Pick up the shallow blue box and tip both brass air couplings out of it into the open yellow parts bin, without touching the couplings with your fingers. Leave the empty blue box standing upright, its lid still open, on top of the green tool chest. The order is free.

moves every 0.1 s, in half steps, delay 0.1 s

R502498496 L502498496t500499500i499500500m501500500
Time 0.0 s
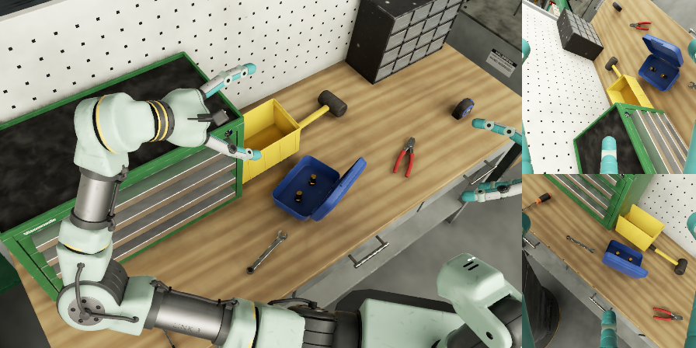C555 R605665374421549537550517585142t500418647i571541647m429541647e696690358 L493649387569546556544534417142t500582647i571459647m429459647e441680316

L503518506496498495500t500491500i492505500m508505500
L506550523487494491500t500488500i490506500m510506500
L510584544479490484500t500489500i490506500m510506500
L516604559473488479500t500492500i491505500m509505500
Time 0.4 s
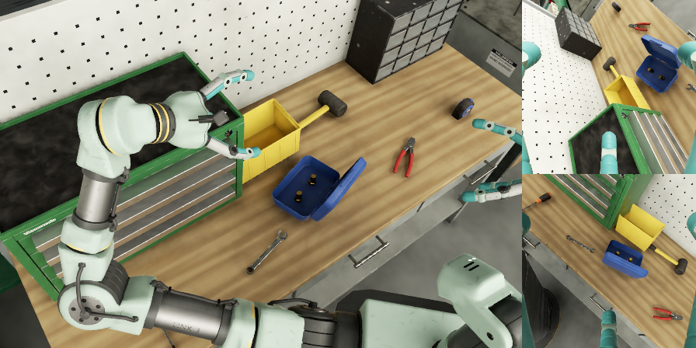C555 R605665373421549537550517585142t500418647i571541647m429541647e696689358 L494653389570546556547530417127t500572647i562464647m438464647e441682317

L522614564472488476500t500494500i490506500m510506500
L529616563470488475500t500495500i490505500m510506500
L536614565470486475500t500495500i490505500m510505500
L540614565469486477500t500493500i490506500m510506500
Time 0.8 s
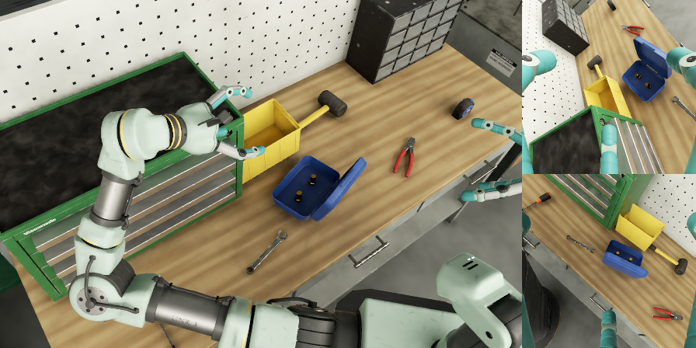C555 R605665374421549537550517585142t500418647i571541647m429541647e695689358 L496669398572545553554513417107t500564647i552470647m448470647e439696325

L546612563469484477500t500492500i490506500m510506500
L547612561469484477500t500492500i490506500m510506500
L550612559468484478500t500491500i490506500m510506500
L549614556466482479500t500491500i490506500m510506500e502516505
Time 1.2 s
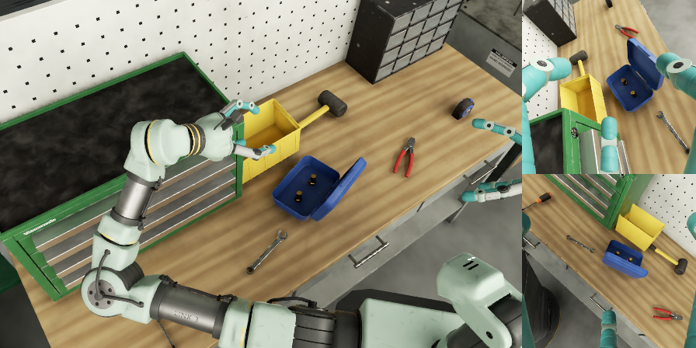C555 R605665374421549537550517585142t500418647i571541647m429541647e696689358 L504689410573545551562489422080t500554647i539477647m461478647e440708331

L550616552465480481500t500492500i495503500m505503500e502500508
L549618549462478482500t500489500i496502500m504502500e508514523
L548618546462478486500i499501500m501501500e514540537
L549618544461478493500t500493499i489507497m511506497e524560556
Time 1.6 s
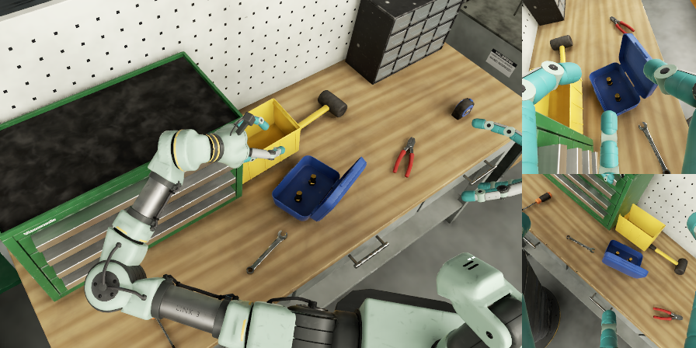C555 R605665374421549537550517585142t500418647i571541647m429541647e695689358 L511708419573547550567467434061t500542647i532482647m468482647e441710332

L550618543462478498500i499501500m501500500e534570568
L550616543461478504500t500493498i494503498m506503498
L548618542463478510500t500498500i504497501m496498501
L545620538464476517500
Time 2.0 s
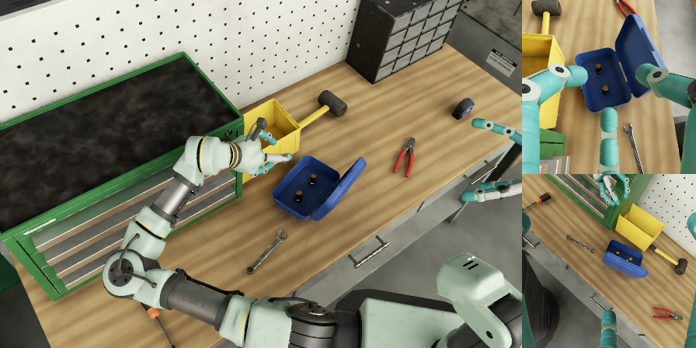C555 R605665374421549537550517585142t500418647i571541647m429541647e695689358 L519728427568557547573453450048t500535646i526485646m474485646e445720341

L543622534467476523500
L539624528470476527500
L533626522472478531500
L527630517473478533500
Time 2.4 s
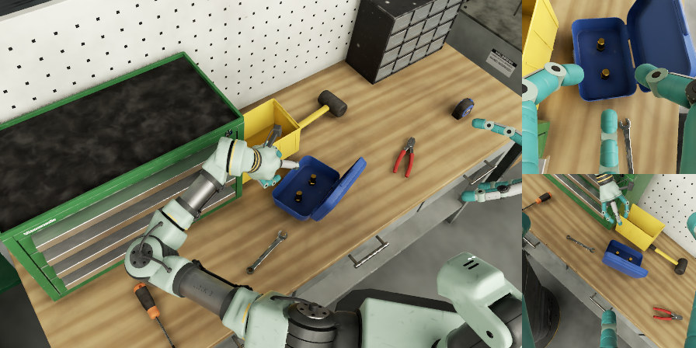C555 R605665374421549537550517585142t500418647i571541647m429541647e695689358 L525748432554572543584455469054t500535646i530482647m470483647e452728352

L520628509477480535500
L516624504479480534500
L511612497485482533500
L507598495488484530500
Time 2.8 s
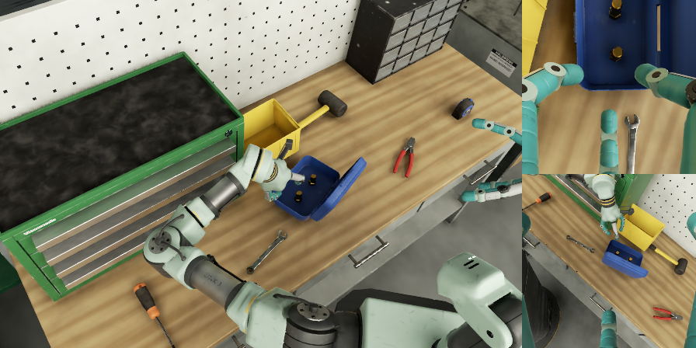C555 R605665374421549537550517585142t500418647i571541647m429541647e695689358 L527767434538584538593466482054t500535646i530482647m470483647e459733360

L506570494492490523500
hold
L502514496
hold
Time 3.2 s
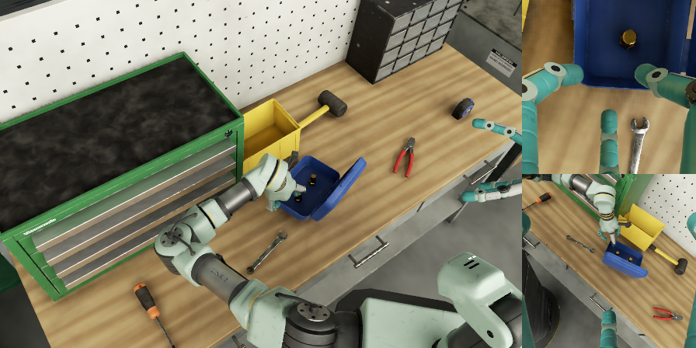C555 R605665374421549537550517585142t500418647i571541647m429541647e695689358 L528781434523591535597479491054t500535646i530482647m470483647e464736364

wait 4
L502496496
L503494495
hold
hold
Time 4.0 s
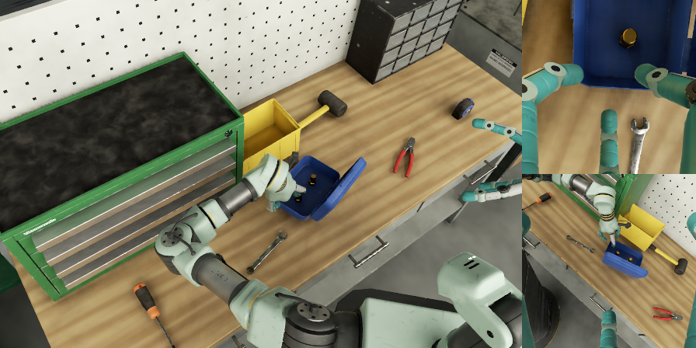C555 R605665374421549537550517585142t500418647i571541647m429541647e695689358 L528781434523591535597479491054t500535646i530482647m470483647e464736364

hold
L502498496i499501500m501500500
L512504491t500496500i496503500m504502500
L523512483
L532522479t500496500i496503500m504503500
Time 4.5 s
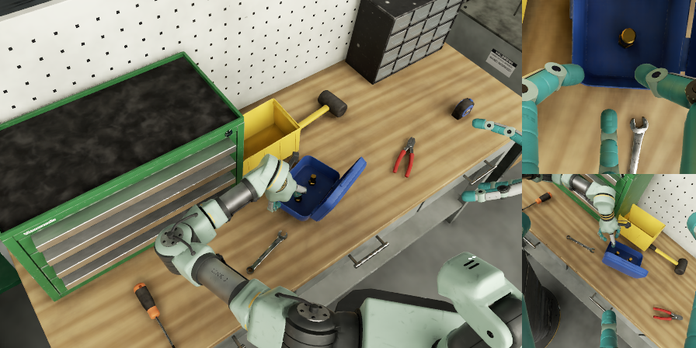C555 R605665374421549537550517585142t500418647i571541647m429541647e695689358 L528781433523591535597479491052t500535646i529483647m471483647e464736364

L533530477t500496500i496502500m504503500
L528540481t500496500i495502500m504503500e519534499
L522546485t500496500i495502500m505502500
L514548491t500496500i496503500m505502500
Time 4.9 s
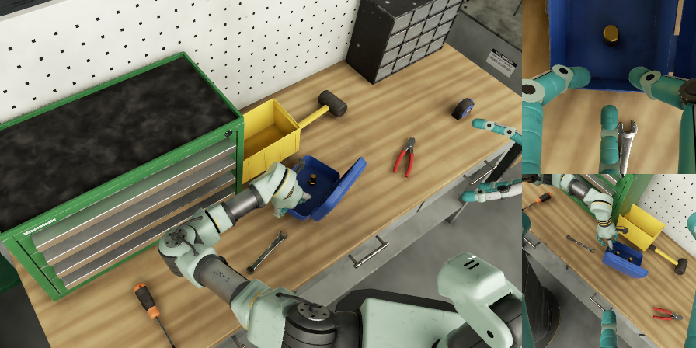C555 R605665374421549537550517585142t500418647i571541647m429541647e695689358 L533785430523591535597479491041t500530646i525486647m475486647e466740364

L509546496t500496500i496503500m505502500
L503540499t500496500i496503500m504503500
L501534498t500496500i495502500m504503500
L499524497t500496500i495502500m504503500
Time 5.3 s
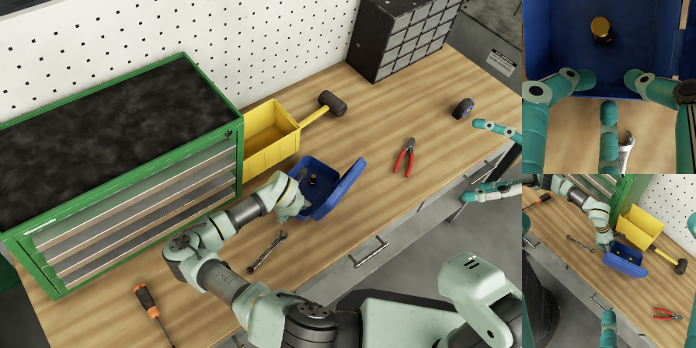C555 R605665374421549537550517585142t500418647i571541647m429541647e695689358 L535794429523591535597479491029t500524646i519489647m482489647e468744363

L498516495t500496501i495503500m505503500
L499508493t500496501i495503500m505503500
Lt500495500i495503500m505503500
L498498495t500494500i495503500m505503500
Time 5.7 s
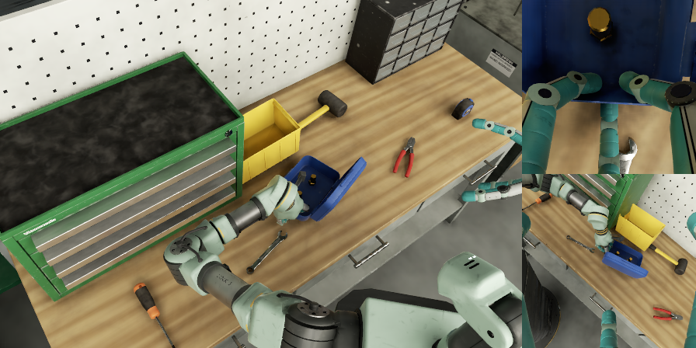C555 R605665374421549537550517585142t500418647i571541647m429541647e695689358 L535798429523591535597479491017t500519647i513492647m487493647e468746362

Lt500494500i494503500m505503500
Lt500495500i494503499m505503500
Lt500499499i493503498m501500499
Lt500494497i490504495m508505495
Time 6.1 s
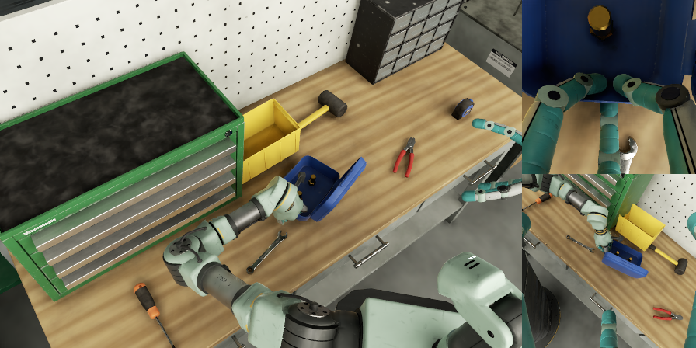C555 R605665374421549537550517585142t500418647i571541647m429541647e695689358 L535798429523591535597479491007t500513647i510495648m491495648e468746362

Lt500484491i479510486m521512485
Lt500476485i471515475m531517474
Lt500482490i477510483m527515479
Lt500485491i479508485m524515481
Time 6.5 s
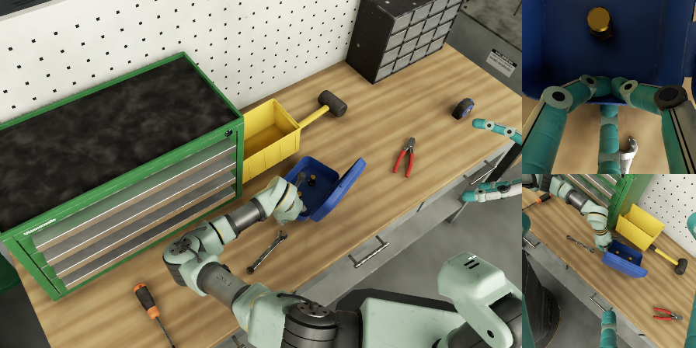C555 R605665374421549537550517585142t500418647i571541647m429541647e695689358 L534798429522591535597479491000t500509645i506499645m492495646e468746362

Lt500484490i476509483m527517478
Lt500486492i479507486m524516481
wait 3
Li478506486m524517481
L501492498
hold
hold
Lt499486492i478505486
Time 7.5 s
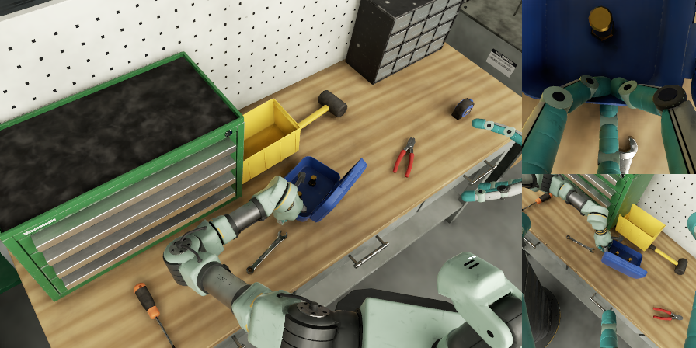C555 R605665374421549537550517585142t500418647i571541647m429541647e695689358 L534798429522591534597480491000t500509645i506499646m492495646e468746362

L501496498
hold
Lt499486492i477504486m524518480
L501488498
L501478498
L501460498
L501440498t499486492i477503486m525519479
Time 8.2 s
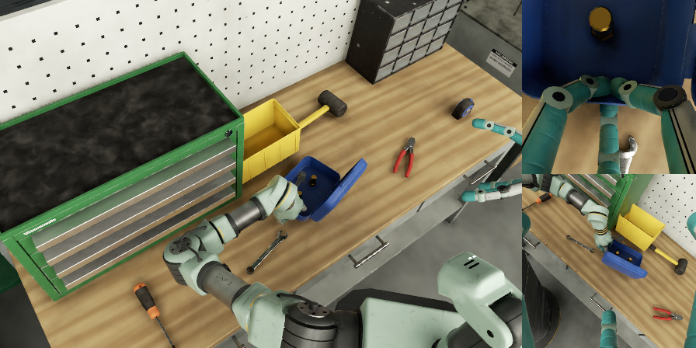C555 R605665374421549537550517585142t500418647i571541647m429541647e695689358 L535797429522591534597480491000t500509645i506499646m492495646e468746362

L501424498t499484490i475504483m527520477
L502412496t499481488i472506480m530521472
L500422496t499479486i470507477m531522470
L500448496t499479486
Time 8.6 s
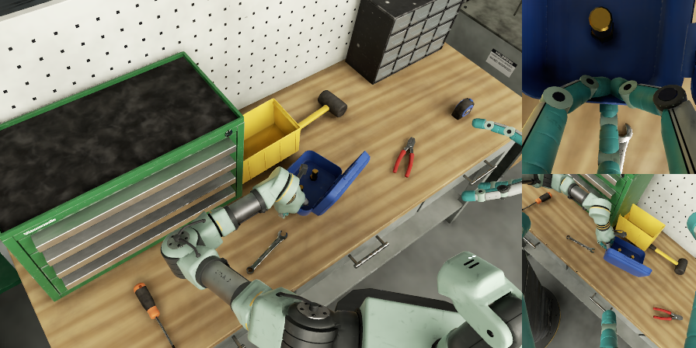C555 R605665374421549537550517585142t500418647i571541647m429541647e695689358 L535787429522591534598480491000t500508645i506499646m492495646e467741365

Lt499480487
L501490498t499480487i470507478
hold
hold
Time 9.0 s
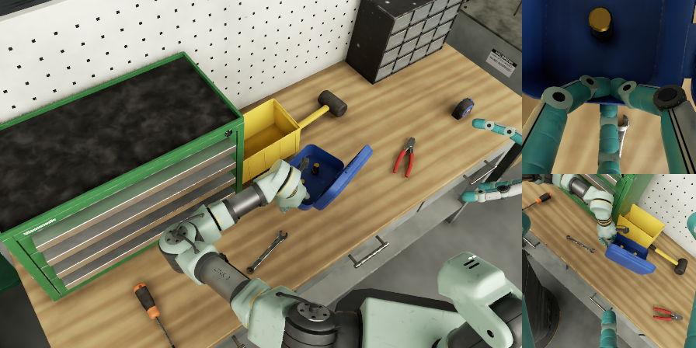C555 R605665374421549537550517585142t500418647i571541647m429541647e695689358 L534781429522591534598480491000t500508645i506499645m492495646e466738366

hold
L501494498504500497500t499480488i470506479m531523470
L501496498t499480488
Lt499481488i470505479
Lt499481487m531523469
Lt499481487
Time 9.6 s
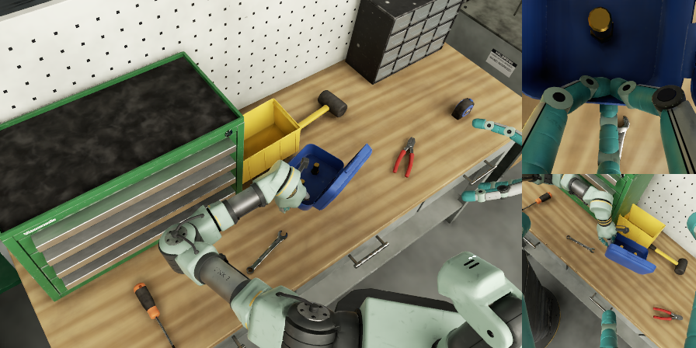C555 R605665374421549537550517585142t500418647i571541647m429541647e695689358 L535781429522591535597480491000t500508645i506498646m492495646e466738365

Lt499481487
Lt499481488
Lt499481488i471505479
L510480503499500502500t499481488
L525452513493502505500t499481488i471504480
L541418524484504512500t499481488
L553390528480506516500t499481488
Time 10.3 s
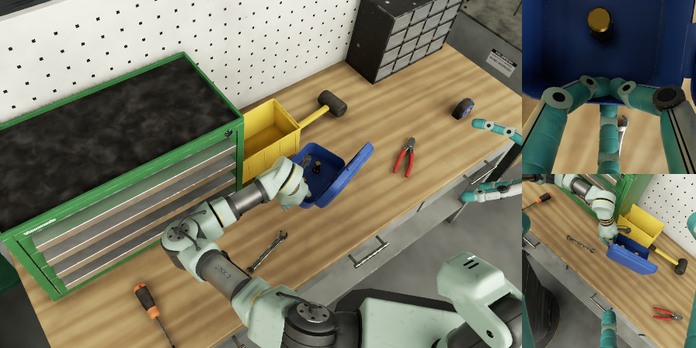C555 R605665374421549537550517585142t500418647i571541647m429541647e695689358 L536778430521592533598481491000t500508645i506498646m492495646e468737367

L553372528474506523500t499482488i471503480m531524468
L549360524474506527500t499482488e596380597
L532352522475506530500t498482488e594362582
Re500502500 L515348519478504533500t498482488e589340563
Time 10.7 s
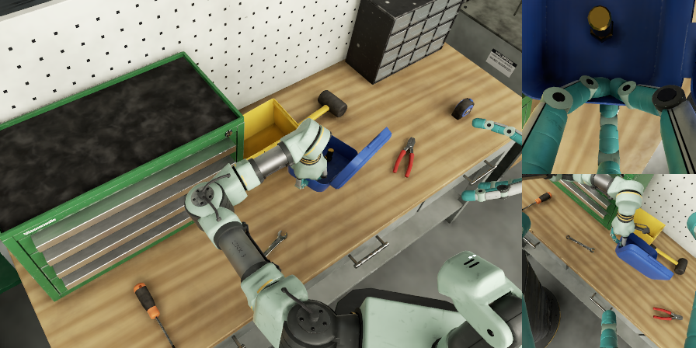C555 R605665374421549537550517585142t500418647i571541647m429541647e695689358 L544760435509598518599493489000t500508645i505498646m492495646e480722383

L490352522481504535500t498482488e578330544
L467358528485504537500t498482488i471502481e571330524
L443370535488506535500t498482489e560344507
L423380542491508534500t498482489
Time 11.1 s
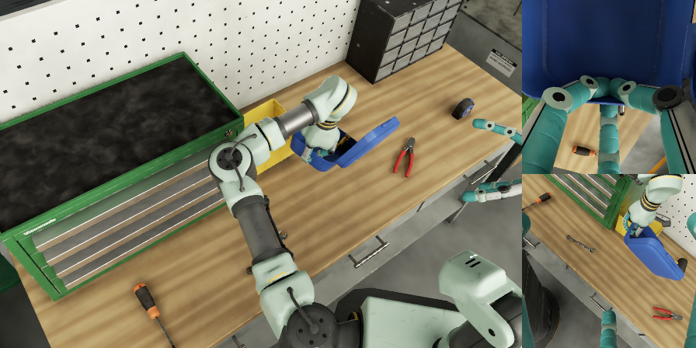C555 R605665374421549537550517585142t500418647i571541647m429541647e696689358 L543740438492599508599509487000t500508645i506498646m492495646e492697391

L408396548495510531500t498482489
L398410554498514533500t498482488i471501481
L396426558500516534500t498482488
L397440561500520538500t498482488m532524467
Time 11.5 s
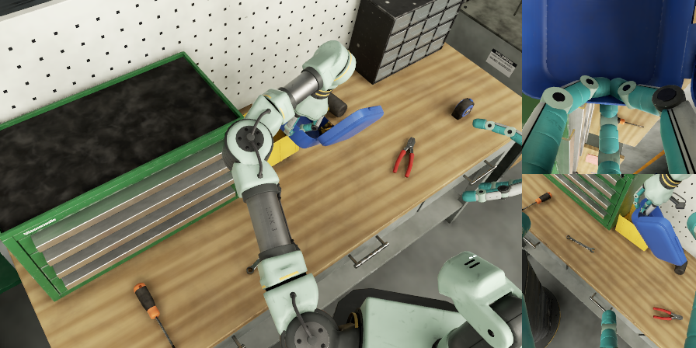C555 R605665374421549537550517585142t500418647i571541647m429541647e696689358 L527722446471596503594529480000t500508645i506498646m492495646e499677389

L410454558499522540500t498482488
L424468552497522544500t498482489i471500482
L444478545496520546500t498483489
L459484539495520547500t498483489
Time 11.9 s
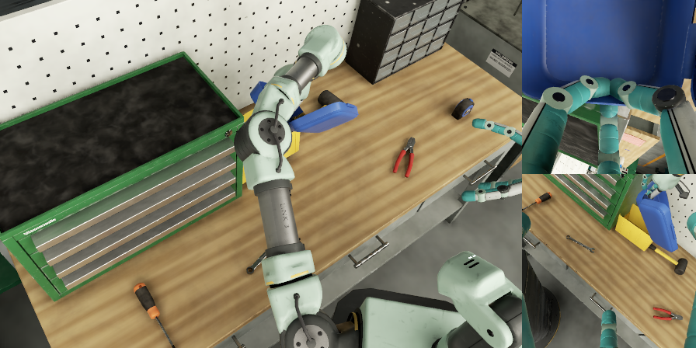C555 R605665374421549537550517585142t500418647i571541647m429541647e696689358 L512715456451587506582548469000t500508645i506498646m492495646e507670389

L469486536493520546500t498483489
L475488534492522545500t498483489
L482488533490522544500t498483489
L487488532488522543500t498483489
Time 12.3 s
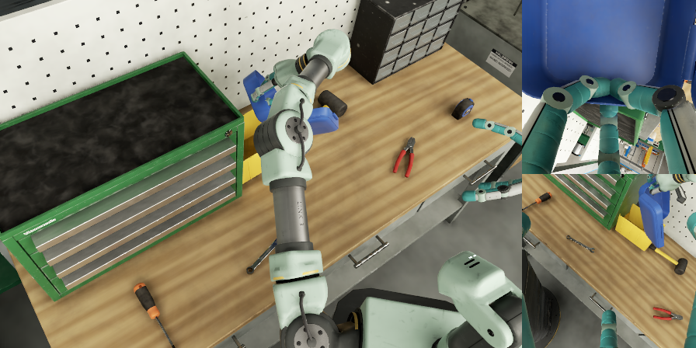C555 R605665374421549537550517585142t500418647i571541647m429541647e696689358 L506713463431572508563565458000t500508645i506498646m492495646e517671392

L495488531489522542500t498483489i472500482
L499488531487522541500t498483489
L502488530487522541500t498483489
L504486531487522541500t498483489
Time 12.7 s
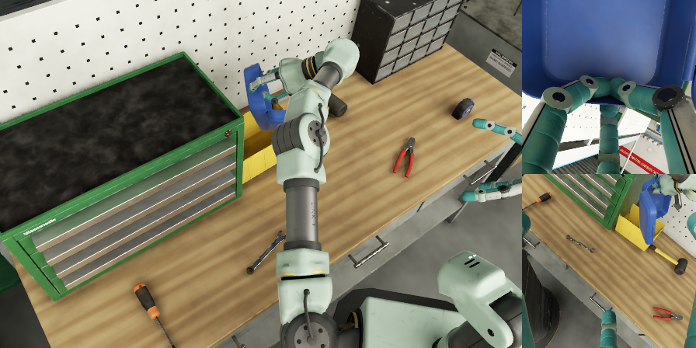C555 R605665374421549537550517585142t500418647i571541647m429541647e696689358 L505712468419557512544573448000t500508645i506498646m492495646e526675394

L507486529488522539500t498483489
L509486530489520537500t498483489m531524466
L512488529489520537500t498483490i472500483
L513488527491518538500t498483490
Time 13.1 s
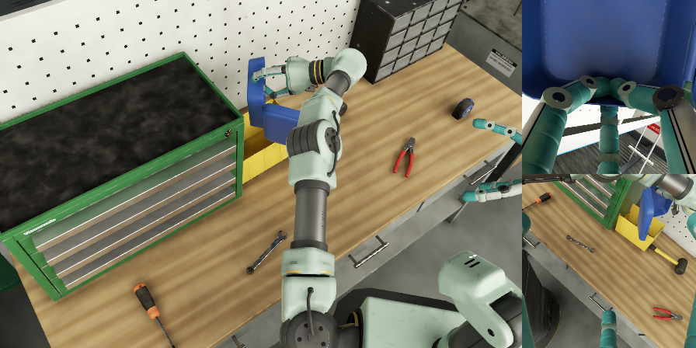C555 R605665374421549537550517585142t500418647i571541647m429541647e696689358 L505709475409537520518576438000t500508645i506498646m492496646e533681396

L514488525492518536500t498483489
L516486525492516536500t498483489
L517486523493516535500t498483489
L522488523494516536500t498483489
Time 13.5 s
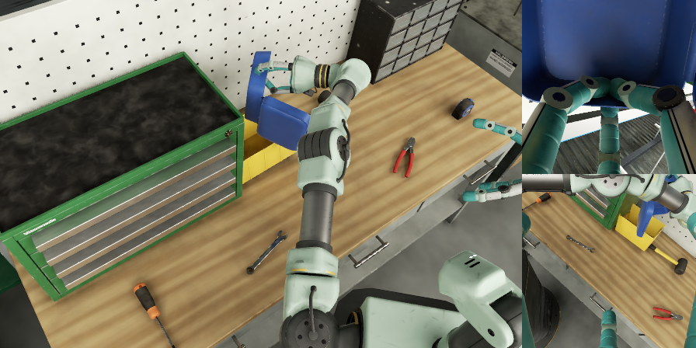C555 R605665374421549537550517585142t500418647i571541647m429541647e696689358 L508707480406519527496574433000t500508645i505498646m492496646e539687397

L521488520495516534500t497483489i473500483
L524490519496516532500t497483490m532523467
L518490512496512525500t497483490i473500484
Lt497483490
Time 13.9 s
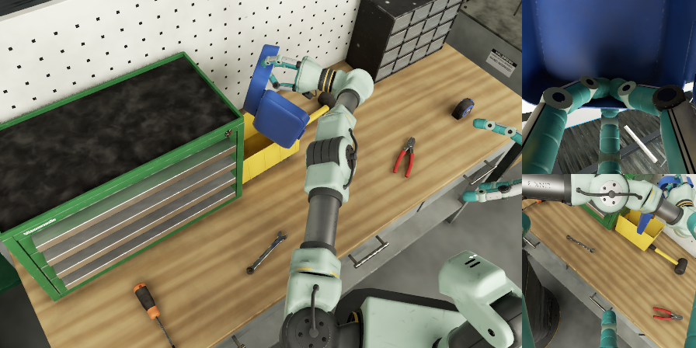C555 R605665374421549537550517585142t500418647i571541647m429541647e696689358 L511706484406505534479570432000t500508645i505498645m492496646e544694397

L504496497t500479485i472515474m531517473
hold
hold
hold
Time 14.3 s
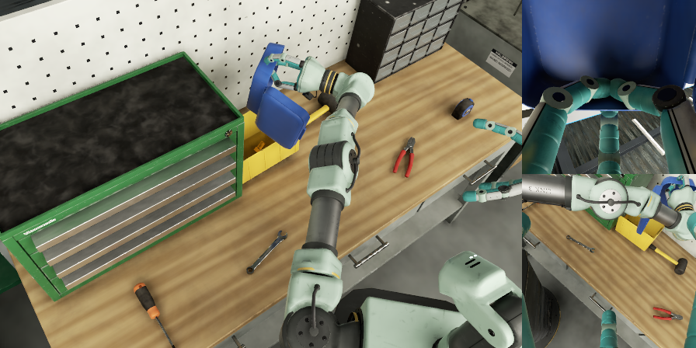C555 R605665374421549537550517585142t500418647i571541647m429541647e696689358 L513706486407499537472568432000t500507644i505499645m492496646e546697397

hold
hold
L497496489499500502500
hold
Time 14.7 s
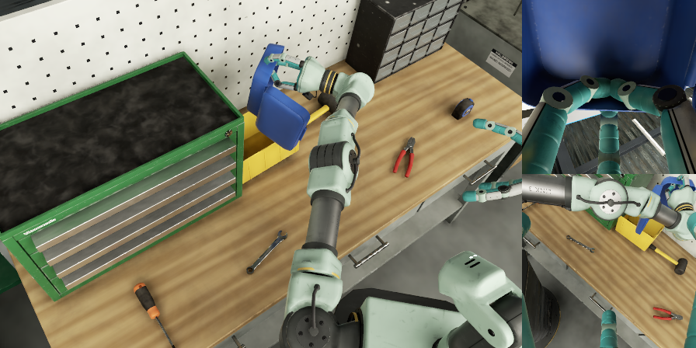C555 R605665374421549537550517585142t500418647i571541647m429541647e696689358 L513706486407499537472568432000t500507644i505499645m492496646e546698397

hold
hold
hold
hold
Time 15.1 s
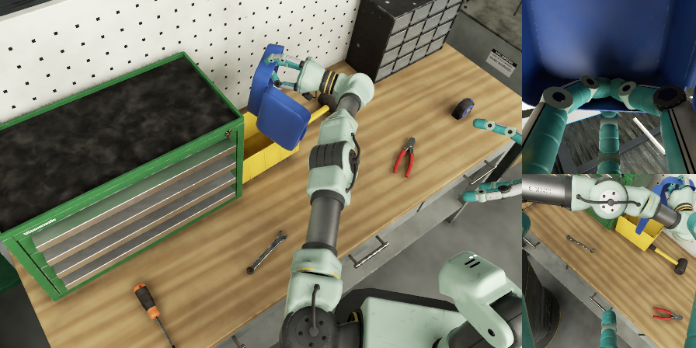C555 R605665374421549537550517585142t500418647i571541647m429541647e696689358 L513706486407498537472567431000t500507644i505499645m492496646e546697397

hold
hold
hold
hold
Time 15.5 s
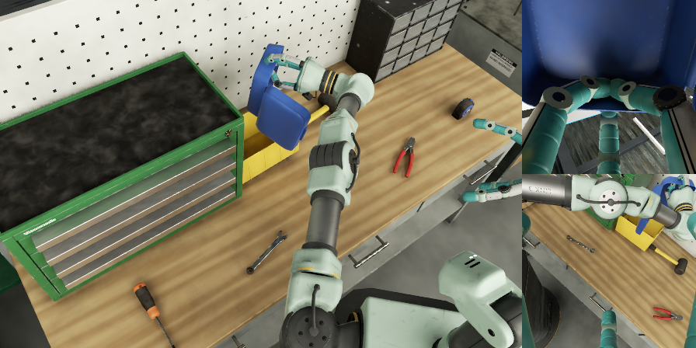C555 R605665374421549537550517585142t500418647i571541647m429541647e696689358 L513706486407498537472567431000t500507644i505499645m492496646e546697397

hold
hold
hold
hold
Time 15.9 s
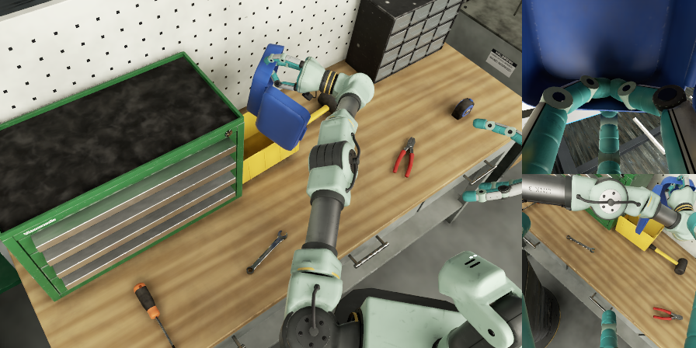C555 R605665374421549537550517585142t500418647i571541647m429541647e696689358 L513706486407498537472567431000t500507644i505499645m492496646e546697397

hold
hold
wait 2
L486488488501502489500
L476480485503504477500
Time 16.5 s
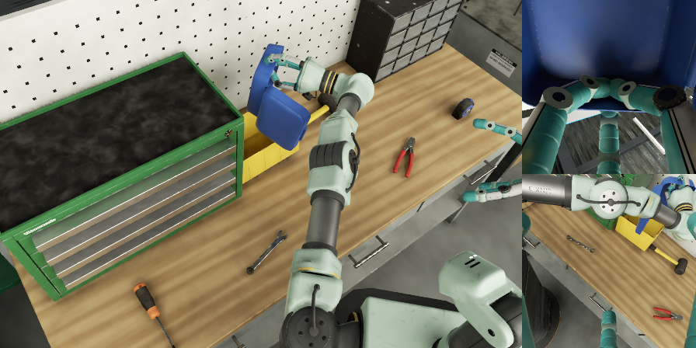C555 R605665374421549537550517585142t500418647i571541647m429541647e696689358 L513706486407498537472567431000t500507644i505499645m492496646e546697397

L467470482505506466500
L465470481505506462500
L466470484506506460500
L467472485506506460500
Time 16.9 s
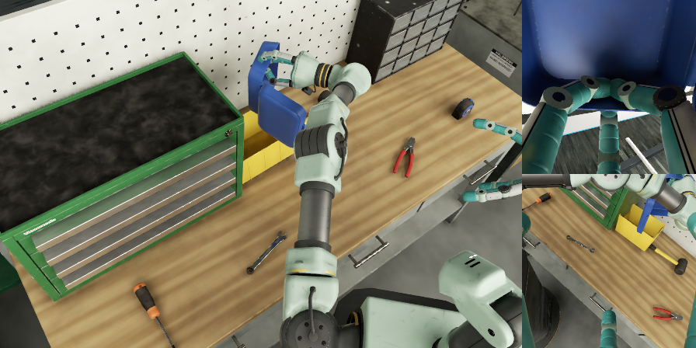C555 R605665373421549537550517585142t500418647i571541647m429541647e696689358 L508702485409513539482573434000t500507644i505499645m492496646e537684396

L466472486506506460500
L466472486506506460500
L466470486506506460500t500479486
L469472486506506463500
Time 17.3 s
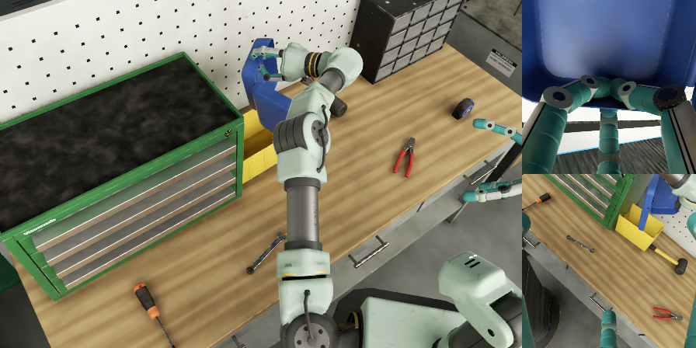C555 R605665374421549537550518585142t500418647i571541647m429541647e696689358 L503699483415531543496577436000t500508644i506499645m493495646e526674394

L477478488505504473500
hold
L496492495501502494500m530518474
hold
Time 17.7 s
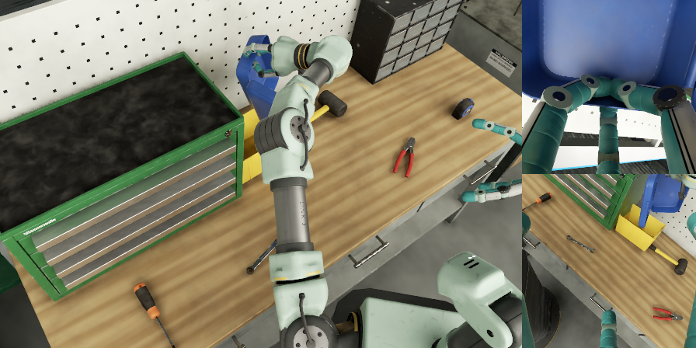C555 R605665373421549537550517585142t500418647i571541647m429541647e696689358 L500697482421542545506578438000t500508644i506500645m493495646e517668391

L500496496
hold
hold
hold
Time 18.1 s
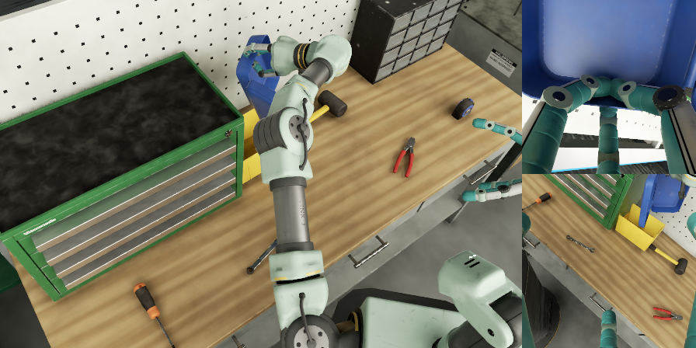C555 R605665374421549537550518585142t500418647i571541647m429541647e696689358 L500697482422542546506578438000t500508644i506500645m493495646e516668390

L490484485502494488500
L479472475502490476500
L467460464504486463500
L460456456505484457500
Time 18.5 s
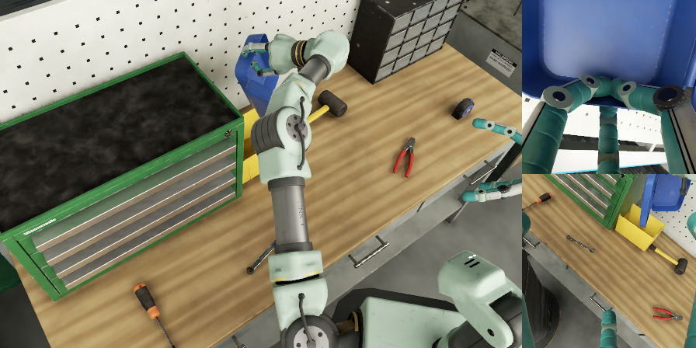C555 R605665374421549537550517585142t500418647i571541647m429541647e696689358 L499696481423545544510578439000t500508644i506500645m493495646e515667390

L455454453506482455500
L453454452505482453500m530519474
L453458452505482453500
L451462451505482453500
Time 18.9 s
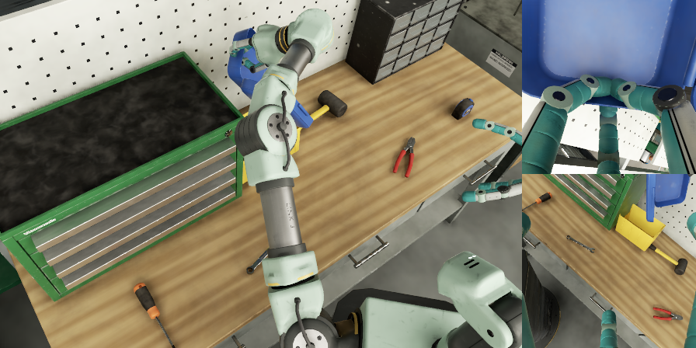C555 R605665373421549537550517585142t500418647i571541647m429541647e696689358 L492690475431561539534575443000t500508644i506500645m493495646e508662385

L449466448504482454500
L444470447504482454500e450494475
L440474443504482454500e443498474
L437476444504482454500
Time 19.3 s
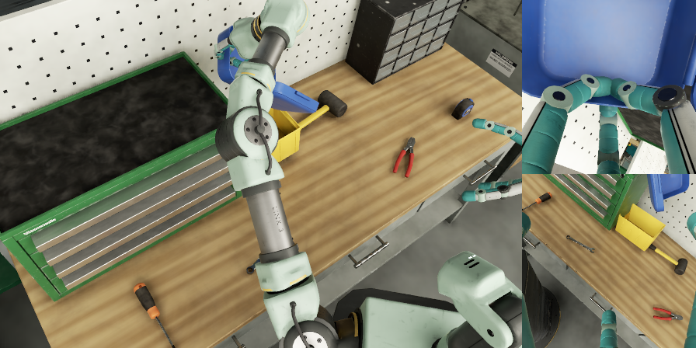C555 R605665374421549537550517585142t500418647i571541647m429541647e696689358 L484685466447578534559563450000t500508645i506500645m493495646e499658380

L434480442505482453500
L435484440505482453500
L433488439505482453500
L432492436502484454500i470513475
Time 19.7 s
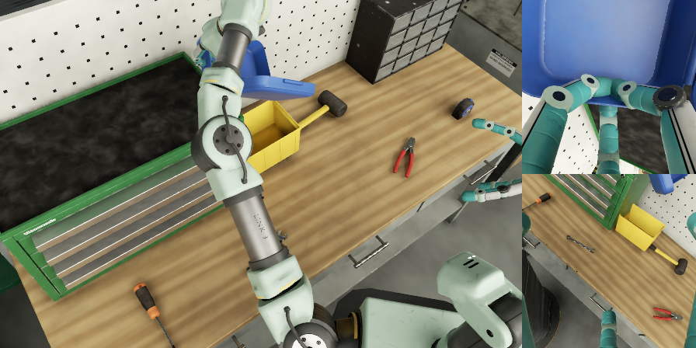C555 R605665374421549537550517585142t500418647i571541647m429541647e695689358 L473682458465588532578546458000t500508645i506500645m493495646e488658375

L429496434502484454500
L427500433504484454500
L425504432505482453500m529520473
L425508432505482453500
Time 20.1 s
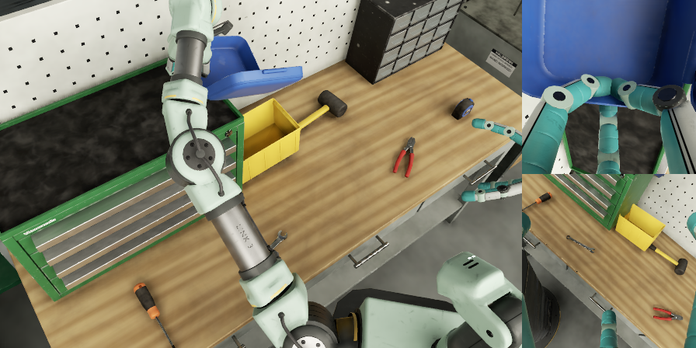C555 R605665374421549537550517585142t500418647i571541647m429541647e696689358 L462683448485594531590526466000t500508645i506500645m493495646e477659368

L422514429505482453500
L421522428505482453500
L417532426507482454500
L415544425506482455500i470512474
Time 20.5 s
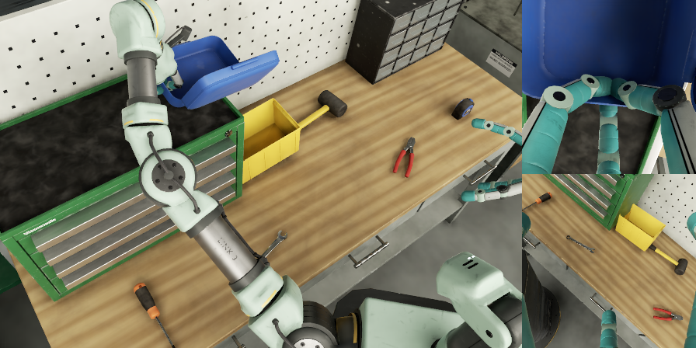C555 R605665374421549537550517585142t500418647i571541647m429541647e696689358 L450686438506594533597503476000t500508645i506500645m493495646e466663360

L415558430505484462500
L422566438504486468500
L433570451501490478500
L447566463
